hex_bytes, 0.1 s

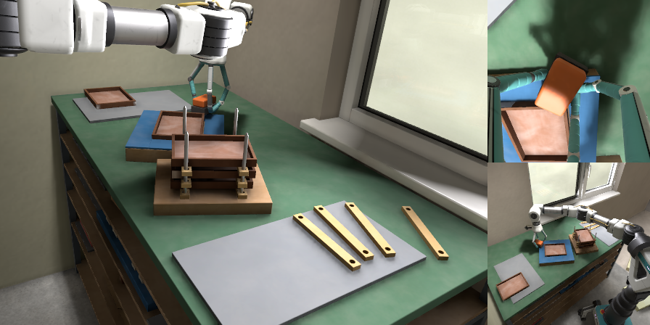R -78 430 1232, -5 100 -5, 85 1 -53, 36, tips 0 -42 199, 5 15 194, -3 15 193. Base. Camera 1290, 4 44 90, 100 -8 0

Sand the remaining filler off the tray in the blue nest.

81F7D2800800800800E17800800800800800800800800800800800800
